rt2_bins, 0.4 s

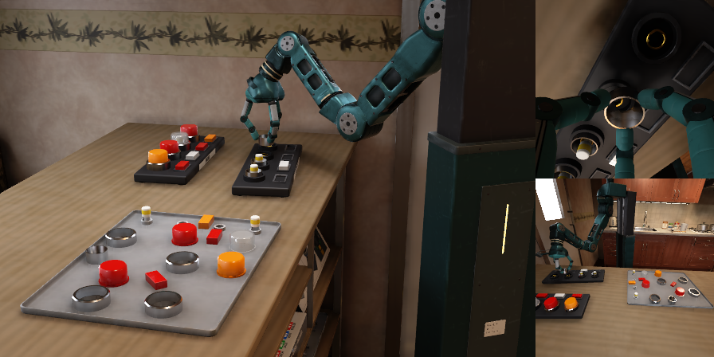R 482 284 924, 1 0 -100, -36 -93 0, 34, tips 0 -24 152, 20 12 152, -25 14 152. Base. Camera -1273 780 1405, 91 -26 -31, -28 -96 -1

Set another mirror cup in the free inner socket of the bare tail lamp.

0 120 134 120 129 129 133 222 128 128 128 128 128 128 128 128 128 128 128 128
